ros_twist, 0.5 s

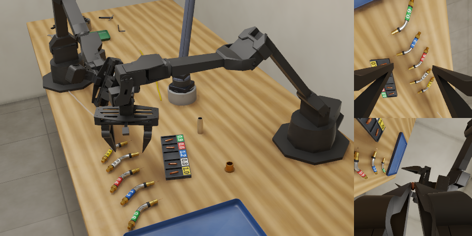R 363 24 191, 52 84 -11, -30 31 90, 5. L 471 124 138, -3 -7 -100, 49 -87 5, 66. Camera 1176 711 789, -72 -45 -53, -51 86 -5

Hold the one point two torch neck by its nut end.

right_twist: {linear: {x: 0.001, y: 0.001, z: 0.017}, angular: {x: -0.51, y: -0.89, z: 0.12}}
right_gripper: {position: 0.000}
left_twist: {linear: {x: 0.093, y: 0.020, z: -0.100}, angular: {x: 0.15, y: -0.07, z: -0.86}}
left_gripper: {position: 0.066}
